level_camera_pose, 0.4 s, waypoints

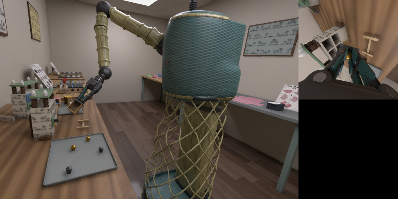R -389 251 901, -43 65 -63, 87 49 -9, 14. Base. Camera 394, 2 25 97, 100 -6 0
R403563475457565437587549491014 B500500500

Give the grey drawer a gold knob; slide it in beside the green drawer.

R407570468436544437576540449000
